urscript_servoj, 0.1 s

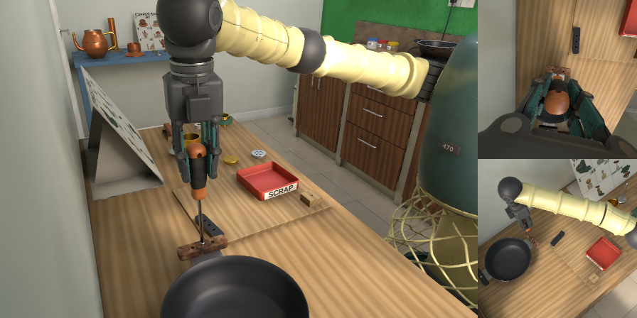R joints 105 2 95 42 95 105 137, 945 76 252, 0 -1 -100, -99 11 0, 31. Torso joints 477. Base. Camera 1088 576 531, -36 -81 -46, -92 40 0
servoj([1.8263, 0.0287, 1.6608, 0.7285, 1.6597, 1.8331, 2.3983])
rq_move(185)
set_torso([0.477])
set_base([0.000, 0.000, 0.0000])

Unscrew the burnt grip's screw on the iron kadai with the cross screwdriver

servoj([1.8166, 0.0257, 1.6728, 0.7238, 1.6475, 1.8378, 2.4299])
rq_move(255)
set_torso([0.478])
set_base([0.000, 0.000, -0.0001])
